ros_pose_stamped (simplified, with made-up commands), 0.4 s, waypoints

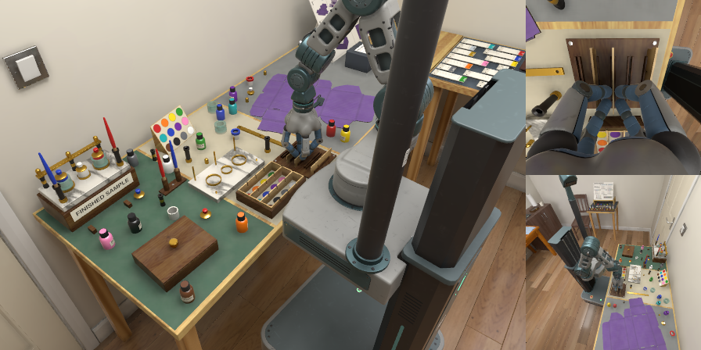R 340 -123 806, -1 0 -100, -77 64 1, 15, tips 0 -16 157, 17 0 157, 0 17 157, -18 0 157. Base. Camera -266 662 1595, 53 -53 -67, -73 -68 -3
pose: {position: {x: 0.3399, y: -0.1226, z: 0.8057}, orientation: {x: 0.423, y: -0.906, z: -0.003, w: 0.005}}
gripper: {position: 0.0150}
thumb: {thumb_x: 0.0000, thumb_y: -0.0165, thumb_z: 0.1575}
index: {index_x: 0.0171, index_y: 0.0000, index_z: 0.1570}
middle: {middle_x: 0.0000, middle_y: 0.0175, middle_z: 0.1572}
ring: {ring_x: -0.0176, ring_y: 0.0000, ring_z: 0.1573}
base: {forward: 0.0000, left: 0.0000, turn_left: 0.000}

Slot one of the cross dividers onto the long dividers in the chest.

pose: {position: {x: 0.3403, y: -0.1227, z: 0.7993}, orientation: {x: 0.423, y: -0.906, z: -0.003, w: 0.004}}
gripper: {position: 0.0059}
thumb: {thumb_x: 0.0000, thumb_y: -0.0128, thumb_z: 0.1576}
index: {index_x: 0.0137, index_y: 0.0000, index_z: 0.1570}
middle: {middle_x: 0.0000, middle_y: 0.0138, middle_z: 0.1573}
ring: {ring_x: -0.0107, ring_y: 0.0000, ring_z: 0.1573}
